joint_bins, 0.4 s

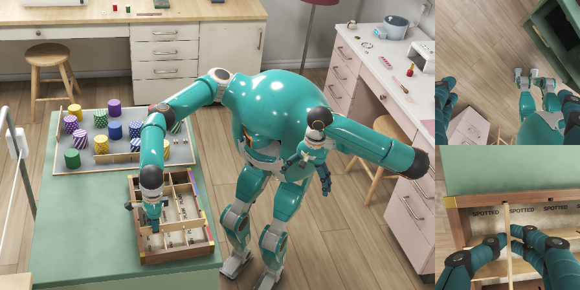R joints 118 33 -78 47 -85 96 -9, 643 -96 83, -7 -5 -100, -67 -74 9, 0, tips 0 -6 144, 12 8 146, -12 8 146. L joints 116 94 -47 130 -53 106 -18, 330 251 248, -1 -1 -100, 0 -100 1, 126, tips 0 75 145, 12 -74 147, -12 -74 147. Torso joints 380. Base. Camera 1407 573 1242, -67 -40 -63, -55 83 6

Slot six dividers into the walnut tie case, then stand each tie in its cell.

125 128 127 129 127 125 129 0 128 128 128 128 128 128 128 128 128 128 128 128 128 128 128 128 255 128 128 128 128 128 128 128 128 128 128 128 128 128
